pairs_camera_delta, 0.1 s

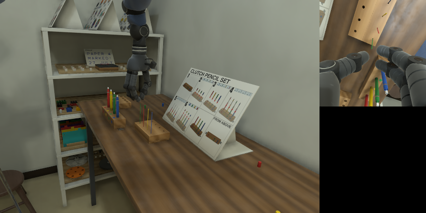R -91 -46 906, -5 95 32, -66 22 -72, 12, tips 0 -18 176, 15 16 178, -15 16 178. Base. Camera 412, 5 -95 -32

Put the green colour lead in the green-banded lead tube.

position x=+0 y=+6 z=+2 grip=+1 thumb thumb_x=+0 thumb_y=+0 thumb_z=+0 index index_x=+0 index_y=+1 index_z=+0 middle middle_x=+0 middle_y=+1 middle_z=+0 | base forward=+0 left=+0 turn_left=+0.0
